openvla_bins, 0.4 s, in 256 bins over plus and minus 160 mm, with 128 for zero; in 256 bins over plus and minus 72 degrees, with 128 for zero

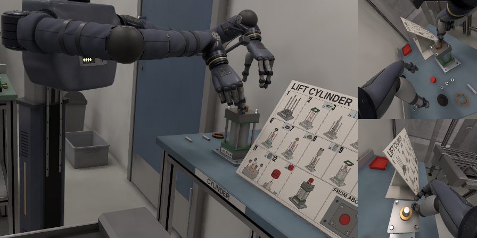R 180 -30 1175, 32 90 30, 14 27 -95, 0, tips 16 37 124, 16 58 125, 7 45 63, -10 42 56, -22 41 51. L 253 -128 1371, -10 96 26, -46 -27 84, 90, tips 15 6 124, 24 -99 125, 7 -99 125, -10 -40 66, -22 -39 59. Base. Camera 427, 9 -96 -26

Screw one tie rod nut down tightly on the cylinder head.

128 128 128 128 128 128 0 128 127 128 129 129 128 128 128 128 128 128 128 128 128 128 128 128 128 128 128 128 239 128 128 128 128 128 128 128 128 128 128 128 128 128 128 128 128 128 128
